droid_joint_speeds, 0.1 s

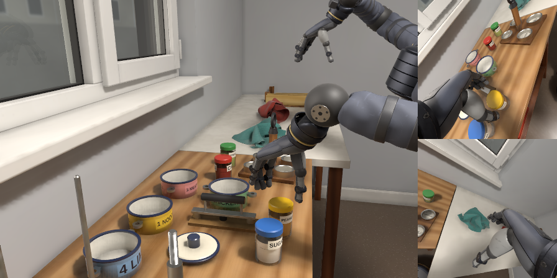R joints 119 37 -80 121 -92 98 -96, 431 -89 332, 0 0 -100, 100 0 0, 96, tips 15 -12 123, 21 106 124, 4 106 125, -13 107 122, -28 104 102. L joints 108 136 -101 130 95 -65 -23, 258 476 103, 0 0 -100, -97 26 0, 72, tips 15 -3 124, 21 -90 126, 4 -90 125, -13 -91 122, -27 -92 108. Torso joints 604. Camera -39 1083 413, 60 -75 -28, -78 -62 -3

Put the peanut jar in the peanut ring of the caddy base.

[0.00, 0.00, 0.00, 0.00, 0.00, 0.00, 0.00, 0.00, 0.000, 0.000, 0.000, 0.000, 0.000, 0.000, 0.000, 0.000, 0.000, 0.000, 0.000, 0.000, 0.000, 0.000, 0.000, -0.01, 0.04, -0.12, 0.00, -0.06, 0.09, -0.05, 0.25, 0.000, 0.000, 0.000, 0.000, 0.000, 0.000, 0.000, 0.000, 0.000, 0.000, 0.000, 0.000, 0.000, 0.000, 0.000, 0.000]
